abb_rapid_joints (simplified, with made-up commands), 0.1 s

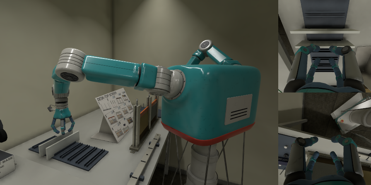R joints 125 45 -137 121 -69 34 152, 382 -197 148, 0 0 -100, -16 99 0, 49, tips 0 -31 123, 32 0 123, 0 31 123, -31 0 123. L joints 78 89 -104 80 -70 61 -9, 425 592 115, -1 0 -100, 99 -14 -1, 38, tips 0 25 123, 26 0 123, 0 -26 123, -26 0 123. Torso joints 399. Base. Camera -404 637 477, 84 -51 -19, -51 -86 3
T_ROB_R: MoveAbsJ [125.3,44.6,-137.5,120.6,-69.2,34.2,152.1], v10, fine, tool0;
T_ROB_R: g_MoveTo 49.4;
T_ROB_R: Set_thumb [0.0,-31.5,123.3];
T_ROB_R: Set_index [31.7,0.0,123.1];
T_ROB_R: Set_middle [0.0,31.4,123.0];
T_ROB_R: Set_ring [-31.2,0.0,122.9];
T_ROB_L: MoveAbsJ [78.4,89.3,-104.3,79.9,-69.9,61.3,-8.6], v10, fine, tool0;
T_ROB_L: g_MoveTo 37.8;
T_ROB_L: Set_thumb [0.0,25.4,122.9];
T_ROB_L: Set_index [25.5,0.0,123.2];
T_ROB_L: Set_middle [0.0,-25.9,122.9];
T_ROB_L: Set_ring [-26.0,0.0,122.8];
Set_torso [398.5];
Set_base [0.0,0.0,0.0];

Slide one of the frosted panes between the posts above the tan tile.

T_ROB_R: MoveAbsJ [125.3,44.5,-137.5,120.6,-69.2,34.2,152.1], v10, fine, tool0;
T_ROB_R: Set_thumb [0.0,-31.8,123.2];
T_ROB_R: Set_index [31.8,0.0,123.1];
T_ROB_R: Set_middle [0.0,31.5,122.9];
T_ROB_R: Set_ring [-31.3,0.0,122.8];
T_ROB_L: MoveAbsJ [76.5,88.2,-104.4,79.2,-69.8,59.2,-8.7], v80, fine, tool0;
T_ROB_L: g_MoveTo 37.7;
T_ROB_L: Set_thumb [0.0,25.3,122.9];
T_ROB_L: Set_index [25.4,0.0,123.2];
T_ROB_L: Set_middle [0.0,-26.0,122.9];
T_ROB_L: Set_ring [-26.1,0.0,122.7];
